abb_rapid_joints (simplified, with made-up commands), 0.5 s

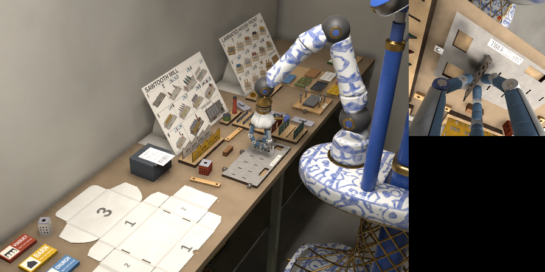R joints 6 13 26 130 -13 40 -60, 380 95 41, 0 -4 -100, 0 100 -4, 17, tips 0 -18 147, 14 9 146, -13 8 146. Torso joints 514. Base. Camera -367 1712 1180, 45 -72 -53, -85 -53 -1
MoveAbsJ [6.1,13.4,26.4,129.5,-12.8,39.7,-60.3], v10, fine, tool0;
g_MoveTo 17.3;
Set_thumb [0.0,-17.6,146.6];
Set_index [13.9,9.0,146.5];
Set_middle [-13.5,8.4,146.3];
Set_torso [514.4];
Set_base [0.0,0.0,0.0];

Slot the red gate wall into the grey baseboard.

MoveAbsJ [8.1,9.6,25.9,127.9,-8.7,44.5,-59.6], v60, fine, tool0;
g_MoveTo 27.0;
Set_thumb [0.0,-21.6,146.6];
Set_index [18.9,11.0,146.5];
Set_middle [-18.5,10.4,146.3];
Set_base [-0.1,-0.1,0.0];
